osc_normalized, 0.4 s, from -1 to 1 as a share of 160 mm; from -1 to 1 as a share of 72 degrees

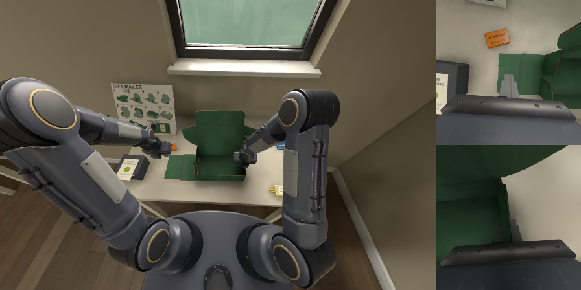R 452 -103 21, 21 1 -98, 4 -100 0, 9. L 424 284 127, 28 -5 -96, 3 -100 6, 0. Base. Head 3 54. Camera 45 5 750, 59 4 -81, 6 -100 0

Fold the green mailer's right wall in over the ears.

[0.002, -0.012, -0.001, 0.080, 0.006, 0.001, 0.89, 0.022, 0.237, -0.414, -0.084, 0.065, -0.012, 1.00, 0.000, 0.000, 0.000, 0.000, 0.000]
